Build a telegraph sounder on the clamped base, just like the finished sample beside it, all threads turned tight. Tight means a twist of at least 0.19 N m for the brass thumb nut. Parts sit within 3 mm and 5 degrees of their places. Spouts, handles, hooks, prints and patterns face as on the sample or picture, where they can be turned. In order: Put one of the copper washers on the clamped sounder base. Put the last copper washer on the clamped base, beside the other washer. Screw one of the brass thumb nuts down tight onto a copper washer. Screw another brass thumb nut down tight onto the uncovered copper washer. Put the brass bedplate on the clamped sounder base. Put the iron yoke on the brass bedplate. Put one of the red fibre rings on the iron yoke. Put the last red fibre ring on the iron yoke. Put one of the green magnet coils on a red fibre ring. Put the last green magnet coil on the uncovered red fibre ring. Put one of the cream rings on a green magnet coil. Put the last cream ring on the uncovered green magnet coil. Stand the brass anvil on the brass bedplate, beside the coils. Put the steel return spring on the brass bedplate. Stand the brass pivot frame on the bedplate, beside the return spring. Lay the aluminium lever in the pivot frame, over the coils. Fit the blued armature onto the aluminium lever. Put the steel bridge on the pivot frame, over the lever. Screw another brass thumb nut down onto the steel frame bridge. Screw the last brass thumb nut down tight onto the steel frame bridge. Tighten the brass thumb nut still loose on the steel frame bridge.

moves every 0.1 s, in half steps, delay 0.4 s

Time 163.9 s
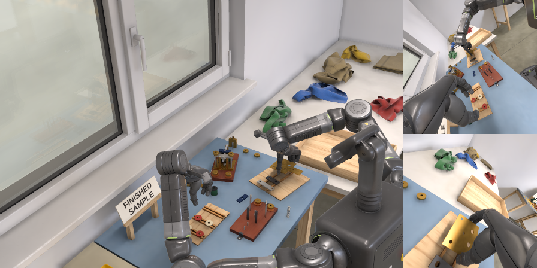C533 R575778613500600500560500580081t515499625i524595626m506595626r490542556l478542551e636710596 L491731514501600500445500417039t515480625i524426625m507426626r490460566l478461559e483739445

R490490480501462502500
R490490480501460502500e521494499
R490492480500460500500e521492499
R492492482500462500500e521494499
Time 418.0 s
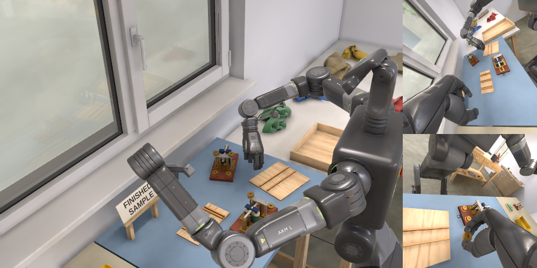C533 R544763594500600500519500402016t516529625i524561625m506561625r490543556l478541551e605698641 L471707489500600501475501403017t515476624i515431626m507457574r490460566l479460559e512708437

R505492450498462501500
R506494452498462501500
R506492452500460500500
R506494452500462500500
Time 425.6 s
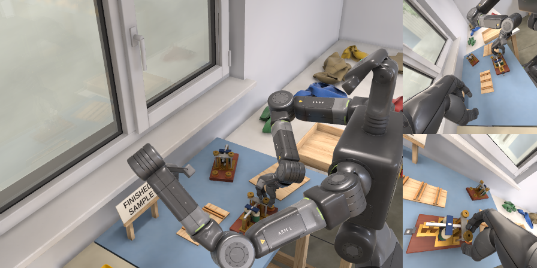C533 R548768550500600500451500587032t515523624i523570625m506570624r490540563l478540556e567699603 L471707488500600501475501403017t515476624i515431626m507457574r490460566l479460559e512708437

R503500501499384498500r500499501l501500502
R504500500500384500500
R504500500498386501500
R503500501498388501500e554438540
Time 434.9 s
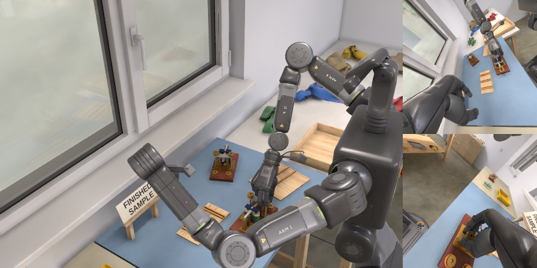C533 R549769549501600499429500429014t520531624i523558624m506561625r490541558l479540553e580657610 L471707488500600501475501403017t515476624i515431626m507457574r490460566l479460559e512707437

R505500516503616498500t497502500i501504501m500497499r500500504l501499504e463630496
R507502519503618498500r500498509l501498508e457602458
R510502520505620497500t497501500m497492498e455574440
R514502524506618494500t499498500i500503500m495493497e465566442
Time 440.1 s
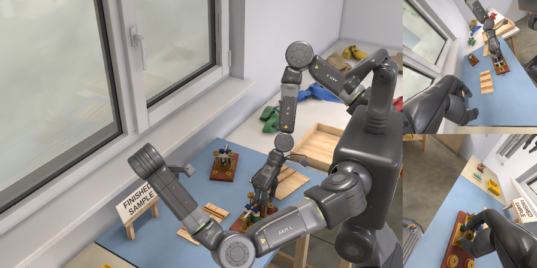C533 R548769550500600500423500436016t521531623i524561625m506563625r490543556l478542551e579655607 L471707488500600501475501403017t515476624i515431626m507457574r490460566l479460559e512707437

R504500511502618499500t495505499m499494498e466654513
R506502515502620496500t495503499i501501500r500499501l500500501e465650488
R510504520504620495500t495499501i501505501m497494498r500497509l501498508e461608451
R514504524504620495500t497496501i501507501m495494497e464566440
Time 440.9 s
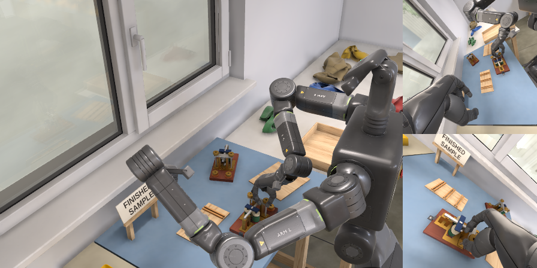C533 R545768546497600497433500574019t514531624i523562625m512568627r490540563l479540558e567694604 L470707487500600501476501403017t515476624i515431626m507457574r490460566l479460559e512707437

R500502496501436497500m501502502
R499502494501404497500e522450541
R502502496501388497500i501502501e538452564
R506502499501384497500m501500500e561496592
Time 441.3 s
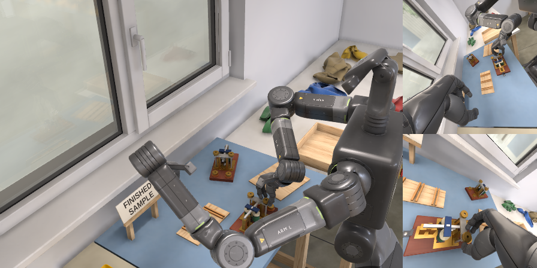C533 R549768551499600499453500588030t515523625i523569625m505568623r490540566l479539560e566697602 L472706490500600500475500403017t515476624i515431626m507457574r490460566l479460559e512708438

R504502495496382498500m501502500
R504504500499384498500m501501500
R504502500499382498500i500499500m501503501
R506500499497384499500m501504502e549428531
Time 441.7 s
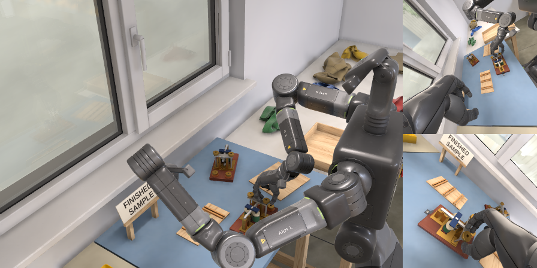C533 R548768550500600501406500533031t515524624i523571625m506569625r490540566l479539560e574689615 L471707488500600501475501403017t515476624i515431626m507457574r490460566l479460559e512707437

R505500497497392499500i500499500m501505503e514402489
R505500497497400499500m501506503
R503498498497410499500
R501496502497426499500m500499500
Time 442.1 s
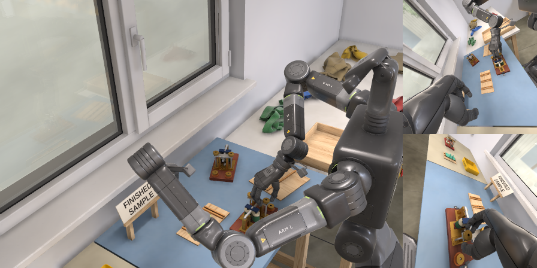C533 R548768550500600501411501454030t515524624i524571626m506567623r490540566l479539560e586680627 L471707489500600501475501403017t515476624i515431626m507457574r490460566l479460559e512708437

R502494503498442501500m499498499e475452434
R504496502498450501500e483484464
R507498503499450498500e484500477
R505498501499434498500e479514480
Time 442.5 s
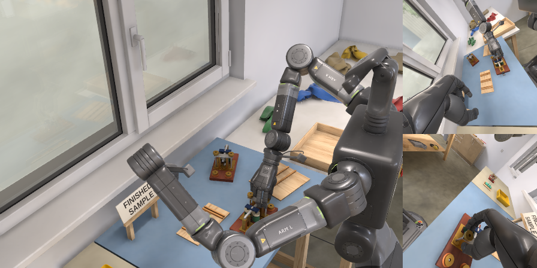C533 R548769550500600500457500410032t515524624i524570626m507572626r490540566l479539560e581659613 L471707488500600501475501403017t515476624i515431626m507457574r490460566l479460559e512707437

R503500498500408500500e473534486
R503500498500392500500e468558493
R503500501502388499500i500498500e466576497
R502498503502402499500i500494500m500495500e470574497
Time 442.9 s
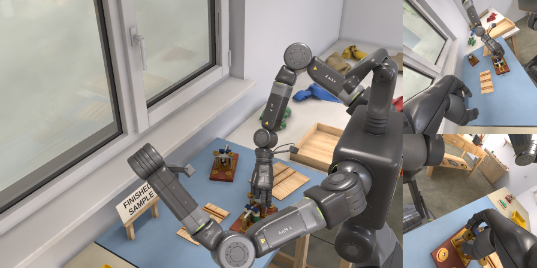C533 R548768550500600499497499400031t515524624i524570626m506570625r490540566l479539560e578658607 L471707489500600501475501403017t515476624i515431626m507457574r490460566l479460559e512707437

R499498503501428502500i500494500e479560496
R499498498499470503500i500495500m500495500e495544512
R500498496498512501500t493503499i500498499m500499499e513534534
R501498497498556501500t493513497i499494498m500495498r500500498l500501498e534532561
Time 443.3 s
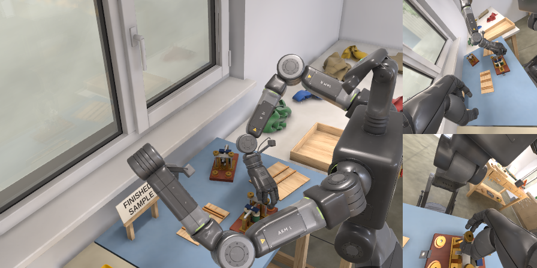C533 R549768550501600500571500429027t521525624i524566626m506567625r490540566l479539560e572671607 L471707489500600501475501403017t515476624i515431626m507457574r490460566l479460559e512707437

R501500497498590501500t496524493i498490496m500490496r500500497l500500497e549514571
R502498496498610501500t498529489i498486495m499486494r500500497l501500497
R501496497499616503500t498520492i498489496m499488495r500500497l501501497
R500494496499618503500t499520492i498488496m499487495r500500497l501501497
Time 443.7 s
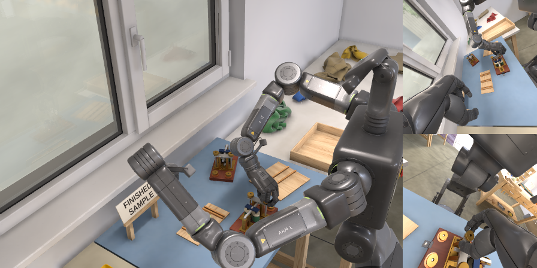C533 R548769550501600501564500423023t520527624i524563625m506566625r490540566l479539559e574679614 L471707488500600501475501403017t515476624i515431626m507457574r490460566l479460559e512708437

R499490494497618502500t498518494i498489497m500488496r500500497
R496490498497602502500t498516494i498491497m500491496r500500497l500500498
R496490500499576503500t498514495i499494498m500493497r500500497l500500498e489436442
R495490503499560503500t498510497i499496499m500495498l500500498e493466460
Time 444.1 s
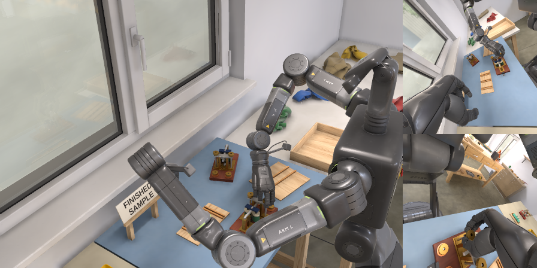C533 R549769550501600501490502400012t519534622i524560624m505563624r490540562l479540555e582670620 L471707489500600501475501403017t515476624i515431626m507457574r490460566l479460559e512707437

R497492507501554502500t498508498i500499500m500498499r499501498l500501498e496482477
R496492505499556503500t497505499m500499500e494494485
R496494505502580503500t497504499i500499499e487514494
R496494505502604503500t498504499i499500500r500502499l500501500e479550508
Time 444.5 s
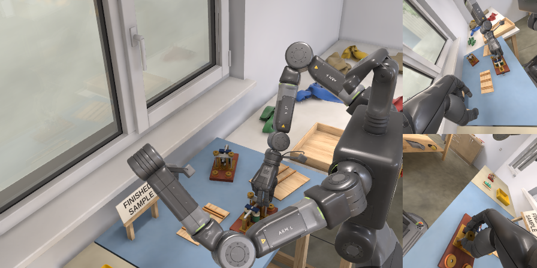C533 R549769549501600500437501423014t519532623i523559624m506563624r491540558l479540552e580656609 L471707488500600501475501403017t515476624i515431626m507457574r490460566l479460559e512708437

R500498507503614501500m500500499e472592524
R503498510502616499500t501508498i500499500m500498499e469630526
R505500513503618498500t500508498m500494498e466656509
R507502516503620498500t500510497i500497499m499490497e463642478
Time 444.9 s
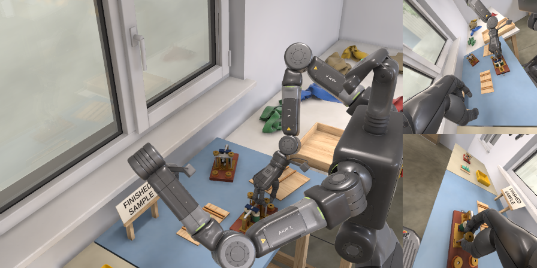C533 R548768549500600498406499467020t517527625i524560625m506565626r490541557l479541551e577660608 L471707488500600501475501403017t515476624i515431626m507457574r490460566l479460559e512708437

R511504522504622495500t499509497m497489496e461592446
R517504525504616495500t500506498e467558441
R523504526506592494500t500499500i500502500m495492497r500500502l500499501
R529504529508566493500t499490502i500508501m495498498r500499504l501497503
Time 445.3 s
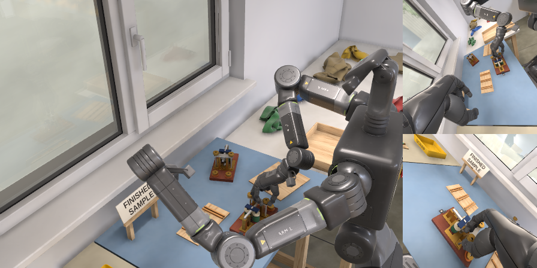C533 R546768547498600497411500546016t516533623i523558624m511569627r490543556l478542551e570688610 L471707487500600501476501403017t515476624i515431626m507457574r490460566l479460559e512708437

R523502519502536496500t499486503i501512501m498506501r500499506l501498507
R516502507502514496500t494488502m499506501r500499504
Rt494494501i500508501m499505501l500500504
Ri500506501m499502500r500500502
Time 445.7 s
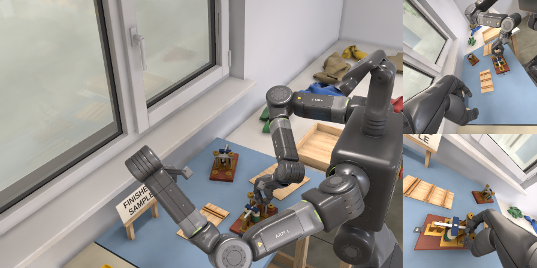C533 R546768549498600499457500591013t521534622i523560624m508564624r490542558l478540553e566698602 L471707489500600501475501403017t515476624i515431626m507457574r490460566l479460559e512707437

Rt499500500i500506501l500500501
Rt501502500i501505501r500500502
R508502505
Ri501504501r500499501
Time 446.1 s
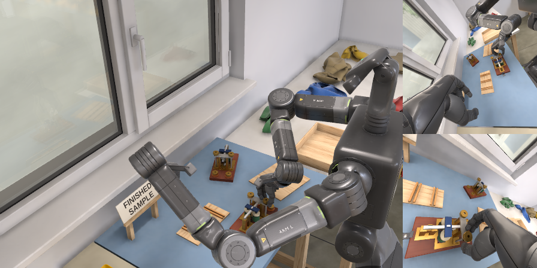C533 R548768550499600500463500593033t514522625i523569625m506570625r490541563l479539559e566699600 L471707488500600501475501403017t515476624i515431626m507457574r490460566l479460559e512708437

Rr500499501
Ri501504502
R507502503501498497500
R508502505501486497500
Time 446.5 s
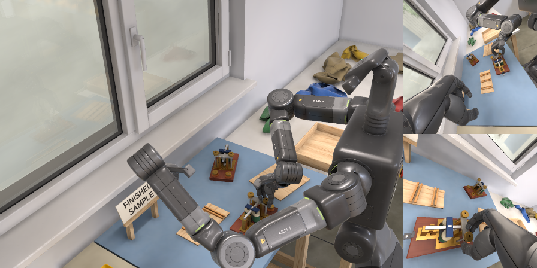C533 R548768550499600500463500593032t515524624i524570625m506570625r490541565l479539559e565699600 L471707488500600501475501403017t515476624i515431626m507457574r490460566l479460559e512708437

R510504506501470497500
R509504507501456497500
R507504503499442498500i500503500e511466522
R505506501499418498500i500502500
R507506503501394497500e540464567
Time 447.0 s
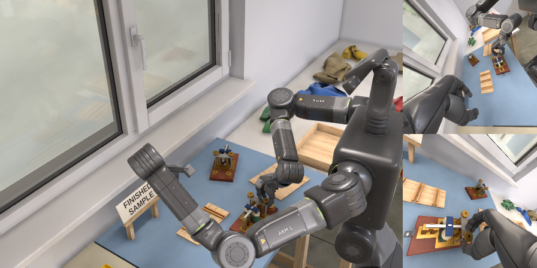C533 R548768550499600500454500589032t515524624i524571626m506570625r490540566l479539559e566698601 L471707488500600501475501403017t515476624i515431626m507457574r490460566l479460559e512707437

R508504502501384497500i501500500e565498598
R508504502501382497500
R508504505501382497500i501499500
R507502503500384500500i500498499e566438561
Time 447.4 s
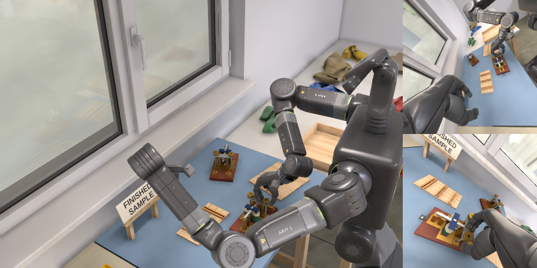C533 R548768550499600500409499542033t515524624i523572626m506570625r490540566l479539559e570690610 L471707488500600501475501403017t515476624i515431626m507457574r490460566l479460559e512708437

R507502500499392498500m501502502
R507502500499400498500m501503503e515408491
R507502500499404498500i500499500m501504503
R507500500499402498500
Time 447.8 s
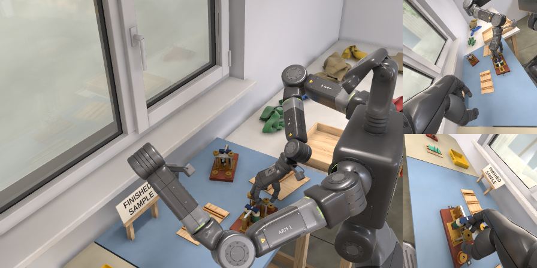C533 R548768550500600500404500472031t515524624i524571626m506568624r490540566l479539559e585684627 L471707489500600501475501403017t515476624i515431626m507457574r490460566l479460559e512707437

R503494501498406501500m500500499e459408399
R504494502498424501500e469456432
R508498505501440497500
R507500508501452497500e484500477
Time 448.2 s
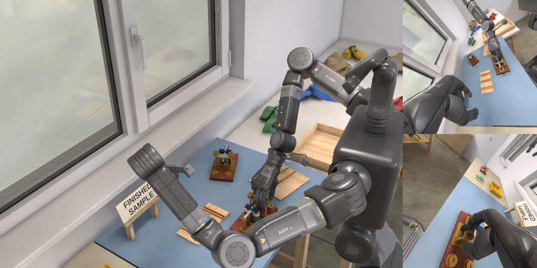C533 R548769550500600500447500415031t515524624i524570625m507571626r490540566l479539559e583663618 L471707488500600501475501403017t515476624i515431626m507457574r490460566l479460559e512708437

R505500504500452500500e485512486
R503498498500438500500e482526492
R502498496500412500500e474546495
R503500498500392500500e468568498
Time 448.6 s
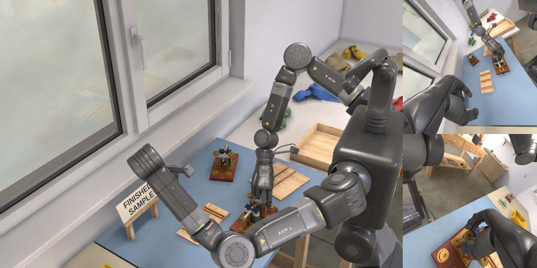C533 R549768550500600500491500400031t515524624i524570625m507570625r490540566l479539559e578657607 L471707488500600501475501403017t515476624i515431626m507457574r490460566l479460559e512707437

R504500502500386500500e466580494
R502498503500398500500i500496500m500495500e470582492
R500498500500418500500e477574493
R498498497500454500500i500496500m500495500e489556502
